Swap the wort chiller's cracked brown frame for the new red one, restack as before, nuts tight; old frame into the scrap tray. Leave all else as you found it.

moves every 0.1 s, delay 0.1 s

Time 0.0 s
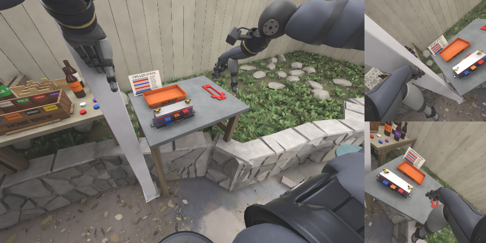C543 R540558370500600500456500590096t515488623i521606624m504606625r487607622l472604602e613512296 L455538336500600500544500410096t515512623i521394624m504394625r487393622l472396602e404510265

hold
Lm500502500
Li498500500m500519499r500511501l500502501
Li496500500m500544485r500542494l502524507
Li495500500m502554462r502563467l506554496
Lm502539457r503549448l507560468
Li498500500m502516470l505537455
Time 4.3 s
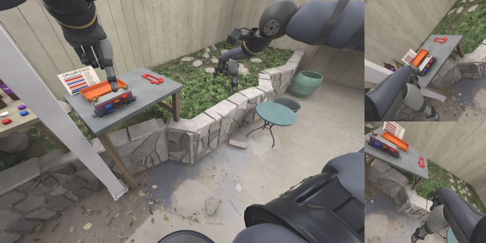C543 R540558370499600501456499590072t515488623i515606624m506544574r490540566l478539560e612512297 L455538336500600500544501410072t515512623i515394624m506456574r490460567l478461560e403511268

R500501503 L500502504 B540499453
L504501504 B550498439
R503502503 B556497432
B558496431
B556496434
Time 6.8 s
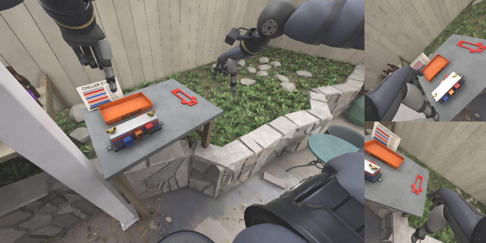C543 R539558370500600500456500590072t515488623i515606624m506544574r490540566l478539560e612511297 L454538336500600500544500410072t515512623i515394624m506456574r490460567l478461560e403511264

R503499499 L503499499
hold
hold
hold
R499500500
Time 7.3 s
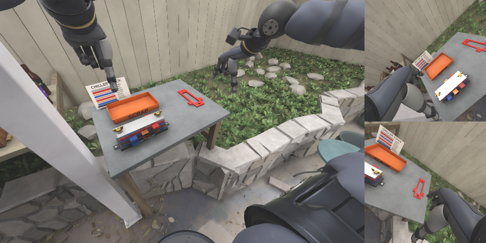C543 R540558370500600500456500590072t515488623i515606624m506544574r490540566l478539560e612512296 L455538336500600500544500410072t515512623i515394624m506456574r490460567l478461560e403511265

hold
hold
hold
R501500501
R505499503500502501500
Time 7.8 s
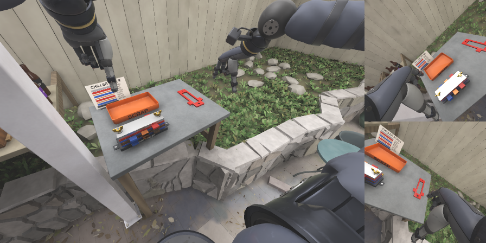C543 R540558370500600500456500590072t515488623i515606624m506544574r490540566l478539560e613512296 L455538336500600500544500410072t515512623i515394624m506456574r490460567l478461560e404511265

R511499506501504502500
R516499510502506504500
R522500514502508505500
R526501517502510506500e513523498
R530504519502511506500e514528499
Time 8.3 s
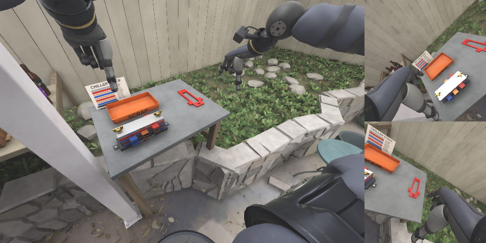C543 R548558375493600503466495594072t515488623i515606624m506544574r490540566l478539560e618520295 L455538336500600500544500410072t515512623i515394624m506456574r490460567l478461560e404511265

R532508520501512507500e514532500
R532512521501513508500e512536502
R530518523500513509500e509540506
R526523525499513509500e506543509
R519528526499513509500e501544514
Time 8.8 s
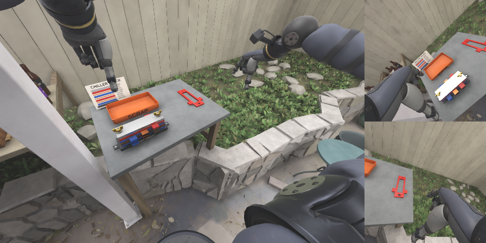C543 R564564387479598507490491599072t515488623i515606624m506544574r490540566l478539560e624540297 L455538336500600500544500410072t515512623i515394624m506456574r490460567l478461560e404510265

R509532527498511508500
R498535528497510507500e489545524
R486536530497509506500e482541528
R472531531498507505500e475536532
R460525531499505503500e467531537
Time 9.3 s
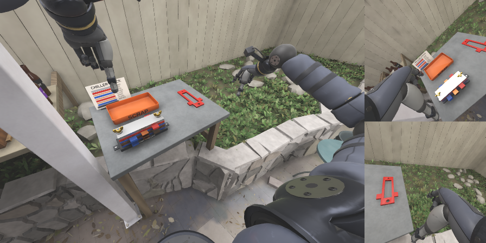C543 R563582403466594507510496599072t515488623i515606624m506544574r490540566l478539560e616563310 L455539336500600500544500410072t515512623i515394624m506456574r490460567l478461560e403511265

R450519530e461522539
R441510528501502498500e456514539
R436500525503502496500e452506538
R437496521501504497500e451497535
R448499515494509498500e452488531
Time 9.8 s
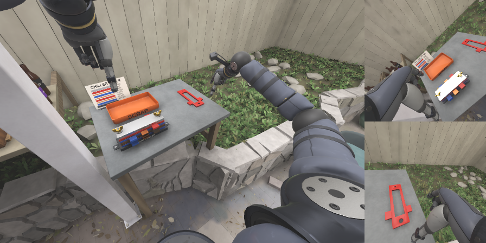C543 R533588418468594509515495599072t515488623i515606624m506544574r490540566l478539560e591569331 L455538336500600500544500410072t515512623i515394624m506456574r490460567l478461560e404511265

R462503509488516499500e455481526
R473500506486521499500e459474520
R481493504489522498500e461472517
R486486503492522496500e463470513
R490482502495521494500e466470509 Le500500500
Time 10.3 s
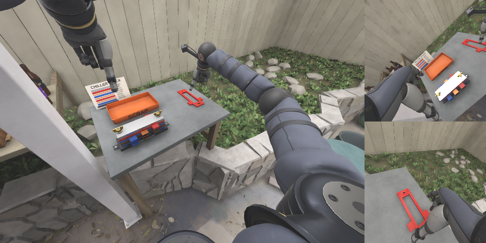C543 R516587422472596500546513588072t515488623i515606624m506544574r490540566l478539560e569556341 L455538336500600500544500410072t515512623i515394624m506456574r490460567l478461560e404511265

R493482501498517492500e470472505
R495486500500512491500e476478502
R498489500501509492500e481482501
R499491501501507492500e484486499
R500492501501505493500e485489500
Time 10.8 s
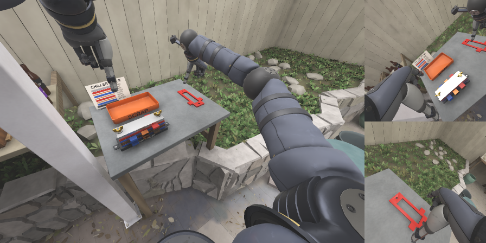C543 R514579422486599504569507572072t515488623i515606624m506544574r490540566l478539560e556544343 L455538336500600500544500410072t515512623i515394624m506456574r490460567l478461560e404510265

R499493500502503495500e491493500
R500495500501502496500e495495498
R500496500501502498500
R500498500
R500500500500500500500
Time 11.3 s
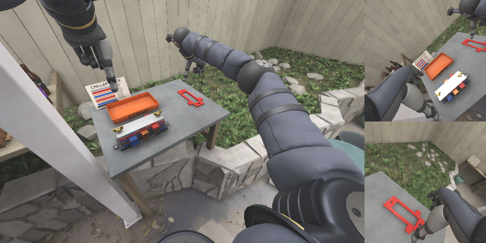C543 R514576423494600507573500568072t515488623i515606624m506544574r490540566l478539560e553542343 L455538336500600500544500410072t515512623i515394624m506456574r490460567l478461560e404511265

hold
hold
R499505502500501500500t500504501i500496501 L496509501501499498500t500496501i500504501
R498511504500503500500t500512501i500489501 L491519502502498496500t500488502i500511502
R497519507500505499500i500488501 L484531504504496494500t500489501i500512501
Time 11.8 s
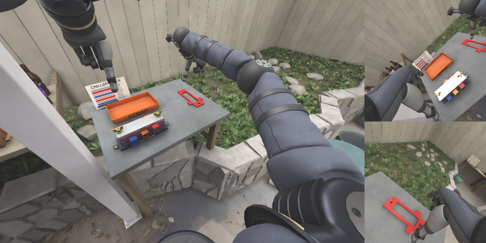C543 R514578423494600506574500568067t515490624i515602625m506544574r490540566l478539560e551543343 L454541336502600501545500411068t515510624i515398625m506456574r490460567l478461560e400513265

R497525509501506499500t500505501i500495501 L480540505505495492500t500488500i500513500
R497530509501506499500t500515501i500484501m500500498r500500498l501500498 L478546505505495491500t500490500i500511500
R498532508501506500500t500504500i500498500m500500499r500500499l501500500 L478548506505494491500t500489500i500512500e473531488
R499533506500504500500t500512500i500488500m500500499r500500499l500500499 L479549505505494491500t500488500i500512500
R500533504500503500500t500497499i500504499m500500501r500500501l500500501 L481548504505495492500t500490500i500511500
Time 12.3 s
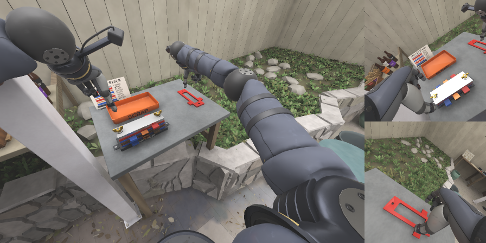C543 R513593428496600508580499559044t515506625i515587626m506544573r490540565l479539559e542550343 L444564340516598511554500416038t515491625i515419626m506456574r490460567l478461560e387530260

R500530502t500506500i500493500m501500500r499500500l500500499 L486546503504496494500t500490500i500505500
R499526500t500495499i500506499m500500501r500500501l500500501 L491542503502498496500t500502500
R500519500 L496533501501499498500t500493498i500510498m500500499r500500498l501500499e494517497
R501513500 L499523500t500498500i500502500m500501500r500500499l501500500e497510499
R501506500 L500511499t500493499i500506499m500500499l500500499e499505500
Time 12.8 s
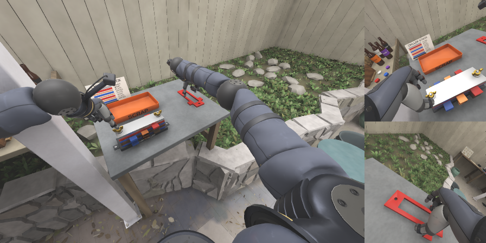C543 R513607428496600508581499558046t515505624i515589625m506544574r490540566l478539560e540557343 L438585341524596517558500418022t515480624i515431625m506456574r490460566l479461560e382542257

Lt501486497i502513497m500500497r500500498l500500498e500501500
L500500500t499500500i500498500m500500501r500500501l500500501
Lm500500502r500500501l500500501
Lt499507502
hold
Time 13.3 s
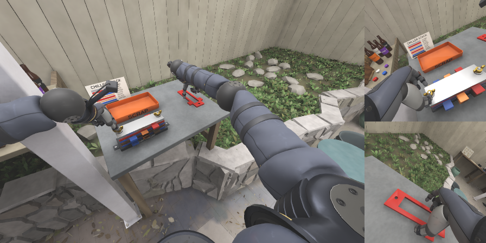C543 R513608429496600508581499558047t515504624i515589625m506544574r490540566l478539560e540557343 L438587341524596517558500418019t515477624i516430625m506457574r490460566l479461560e382542257

hold
R502508500t500502500i500498500
R504516500
R504516500
R502510501
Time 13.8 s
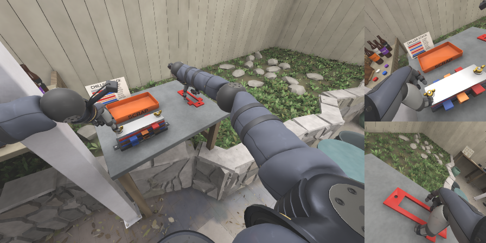C543 R514612429496600508582499558045t515505624i515588625m506544574r490540566l478539560e541559343 L438587341524596517558500418021t515478625i516428625m506457574r490460566l478461560e382542257

R501508500
R500507500500500499500t500502501
Rt500502501
Rt500503501
Rt500506500i500494500
R500505500t500512500i500487500
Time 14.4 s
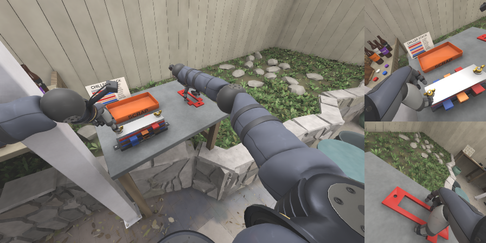C543 R514612429495600508582500558045t515505624i515587625m506544574r490540566l478539560e541560343 L438587341524596517558500418021t515478625i516428625m506457574r490460566l478461560e382542258

R500502501i500487500
R502501501t500512500i500495500
Rt500502500i500499500
Rt501506500i501494500m500500498r500500498l501500498
Rt500509500i501489499m500500497r500500497l501500497
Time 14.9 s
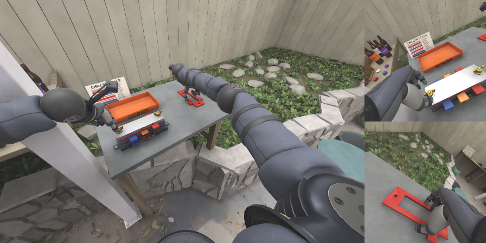C543 R514612429495600508582499558038t515509625i515579625m506544574r490540566l478539560e541559343 L438587341524596517558500418021t515478625i516428625m506457574r490460566l478461560e382542257

Ri501490499m500500497r500500497
Rt500512499i501490498m500500497r500500497l501500497
Rm500500497r500500497
Rm500500497r500500497l500500498
R500500500i500491499m500500497r500500497l500500498
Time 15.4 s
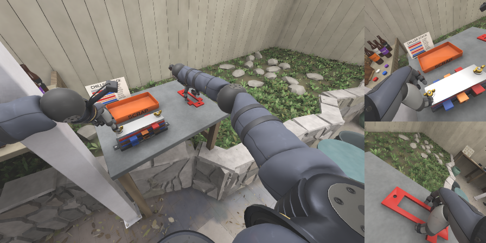C543 R514612429496600508582499558037t515508624i516577625m506544569r490540561l479539555e541559343 L438587341524596517558500418021t515478625i516428625m506457574r490460566l478461560e382542257

R500498500500499499500
R500495500500492499500m500500497r500501497l500501498e513494502
R499492500501485500500e526493503
R498492499500482501500m500500497l500501498e529493501
R495493499500481501500m500501498r499501499e523496501
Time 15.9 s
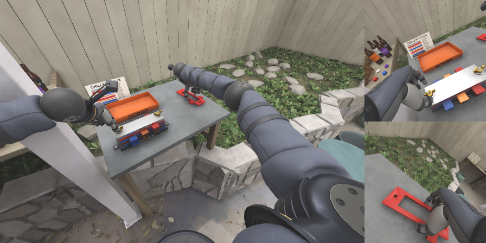C543 R514609429495600507570499572036t515509624i515577625m506544564r491541557l479540552e549557343 L438587341524596517558500418021t515478625i516428625m506457574r490460566l478461560e381542257

R491495499500481500500
R488497498500481500500
R487500497500481500500r500501499l500501499
R486500497500481500500
R486500497500481500500
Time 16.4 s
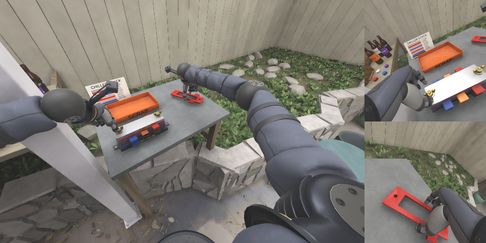C543 R508609427493600505540498592037t515509624i515577625m506545563r490542556l478541551e557557343 L438588341524596517558500418021t515478625i516428625m506457574r490460566l478461560e382543257

R485499497500481501500
R485499497500481501500
R486499497500481500500
R486499497500481500500e503500500
R485500497500481500500e501500500
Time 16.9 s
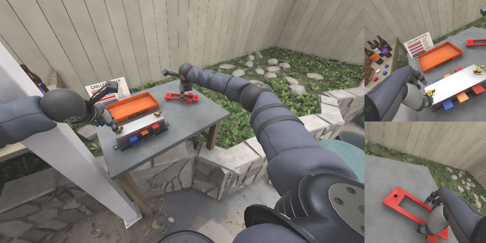C543 R500609426492600502505499600037t515509624i515577625m506545563r490542556l478542551e560558343 L438588341524596517558500418021t515478625i516428625m506457574r490460566l478461560e382542257

R486499498500481501500e501500500
R488500498500481501500
R492502498500482500500
R494504499500482500500 L500499500
R496505499500481500500
